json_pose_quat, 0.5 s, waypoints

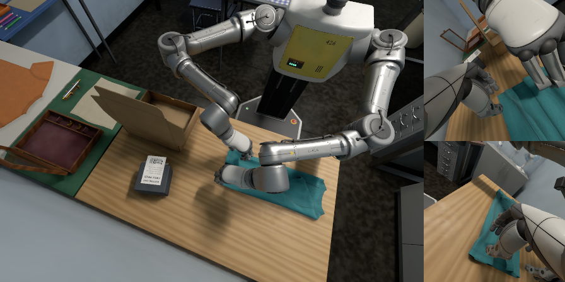R 574 -171 72, 0 2 -100, 8 100 2, 34, tips 14 26 134, 25 76 136, 7 75 135, -11 76 131. L 700 -171 75, 0 -2 -100, -1 100 -2, 33, tips 15 -26 134, 25 -76 136, 7 -75 135, -11 -76 131. Base. Camera 902 -184 812, -41 -13 -90, -33 95 1
{"right": {"position": [0.574, -0.171, 0.072], "rotation": [0.001, 0.041, 0.999, 0.008], "gripper": 0.034, "thumb": [0.014, 0.026, 0.134], "index": [0.025, 0.076, 0.136], "middle": [0.007, 0.075, 0.135], "ring": [-0.011, 0.076, 0.131]}, "left": {"position": [0.700, -0.171, 0.075], "rotation": [0.000, 0.007, -1.000, 0.011], "gripper": 0.033, "thumb": [0.015, -0.026, 0.134], "index": [0.025, -0.076, 0.136], "middle": [0.007, -0.075, 0.135], "ring": [-0.011, -0.076, 0.131]}, "base": [0.000, 0.000, 0.000]}

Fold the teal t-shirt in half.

{"right": {"position": [0.573, -0.174, 0.039], "rotation": [0.000, 0.023, 1.000, 0.009], "thumb": [0.014, 0.025, 0.134]}, "left": {"position": [0.701, -0.180, 0.036], "rotation": [0.000, -0.024, -1.000, 0.012]}}
